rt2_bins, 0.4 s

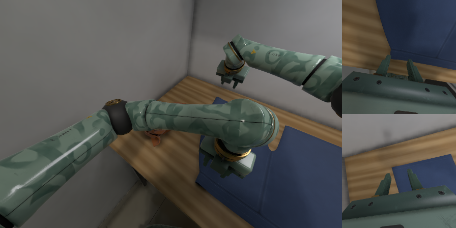R 727 -204 924, 44 -25 -86, -50 -86 -1, 45. L 340 -104 882, -1 -1 -100, -50 -86 1, 45. Base. Head 7 47. Camera 195 9 1259, 67 8 -74, 12 -99 0

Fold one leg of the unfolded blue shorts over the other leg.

0 137 128 97 128 129 128 151 126 127 107 128 128 128 152 128 128 128 128 128
